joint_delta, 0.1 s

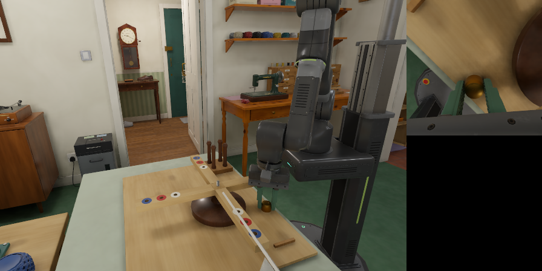R joints -54 47 108 0 25 -16, 339 275 31, 0 0 -100, 93 -35 0, 29. Torso joints 451. Base. Camera 569 852 470, -7 -94 -33, -100 8 -3

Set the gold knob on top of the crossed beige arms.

R499494501500504501471 B500500500
